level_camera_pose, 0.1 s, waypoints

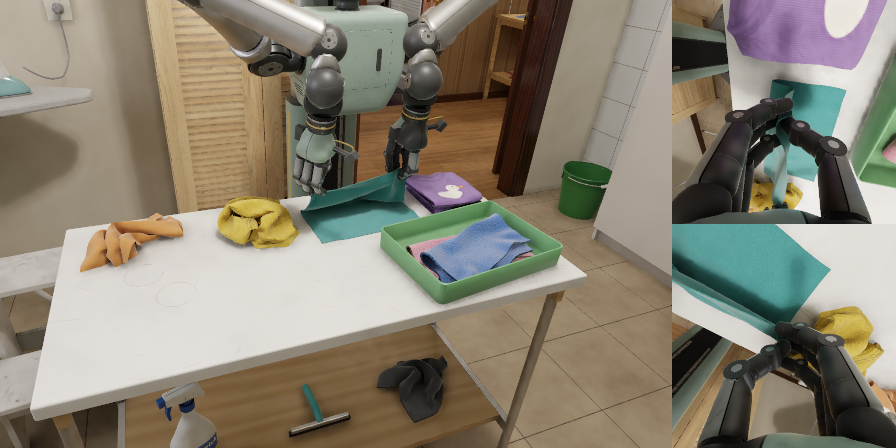R -33 476 957, -8 98 17, -52 10 -85, 0, tips 0 -1 142, 23 -1 143, 0 13 148, -23 0 143. L 169 479 1046, -8 98 17, 40 19 -90, 0, tips 0 4 143, 23 1 144, 0 -12 148, -23 0 144. Base. Camera 1374, 2 51 86, 100 -3 0
R492619489492598517448510415000t500500500i500500500m500500500r500500500 L542620512492598517540519410000t500500500i500500500m500500500r500500500 B500500500

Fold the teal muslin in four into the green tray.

R494623484490597522448513416000t500506497m500488495 L545624506492598516540518410000t500493497m500512496r500501500 B500500501
